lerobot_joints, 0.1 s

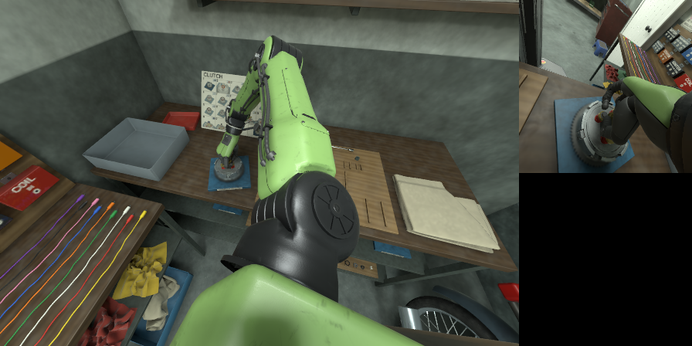R joints -62 116 74 55 46, 393 -472 94, 1 -4 -100, 20 98 -3, 3, tips 14 34 106, 25 59 108, 6 45 70, -10 42 62. Torso joints 763. Base. Head -66 52. Camera 81 -69 661, 25 -56 -79, -91 -41 0
{"j1.pos": -61.5, "j2.pos": 116.5, "j3.pos": 73.7, "j4.pos": 55.1, "j5.pos": 46.3, "grip.pos": 3, "thumb_x.pos": 13.6, "thumb_y.pos": 34.1, "thumb_z.pos": 105.8, "index_x.pos": 25.2, "index_y.pos": 59.4, "index_z.pos": 108.2, "middle_x.pos": 6.2, "middle_y.pos": 44.7, "middle_z.pos": 69.9, "ring_x.pos": -10.0, "ring_y.pos": 41.9, "ring_z.pos": 61.9, "t1.pos": 762.6, "forward.pos": 0.0, "left.pos": 0.0, "turn_left.pos": 0.0, "pan.pos": -66.0, "tilt.pos": 52.1}

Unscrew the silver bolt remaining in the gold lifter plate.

{"j1.pos": -61.5, "j2.pos": 116.5, "j3.pos": 73.8, "j4.pos": 55.0, "j5.pos": 46.3, "grip.pos": 3, "thumb_x.pos": 12.6, "thumb_y.pos": 34.1, "thumb_z.pos": 105.8, "index_x.pos": 25.7, "index_y.pos": 59.8, "index_z.pos": 108.1, "middle_x.pos": 6.2, "middle_y.pos": 44.7, "middle_z.pos": 71.0, "ring_x.pos": -9.9, "ring_y.pos": 41.4, "ring_z.pos": 62.9, "t1.pos": 762.5, "forward.pos": 0.0, "left.pos": 0.0, "turn_left.pos": 0.0, "pan.pos": -66.0, "tilt.pos": 52.1}
